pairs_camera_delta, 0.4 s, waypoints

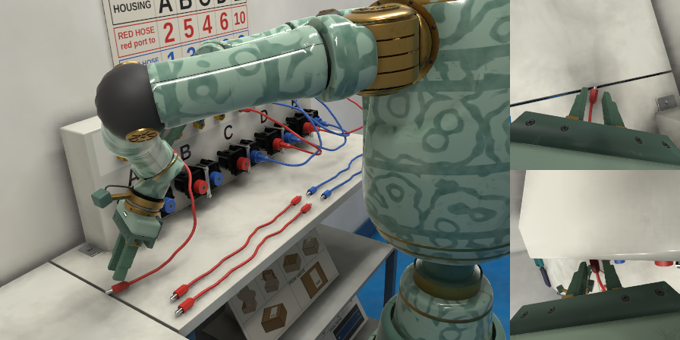R -202 -64 1052, -52 85 -6, 49 36 80, 27. L -253 182 893, -38 91 14, -48 -32 82, 27. Base. Camera 554, -6 -92 -40

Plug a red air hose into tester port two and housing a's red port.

R: position x=+0 y=+0 z=+0 | L: position x=+4 y=+31 z=+15 rotation rx=+0.1 ry=+0.1 rz=-0.1 | base forward=+0 left=+0 turn_left=+0.0
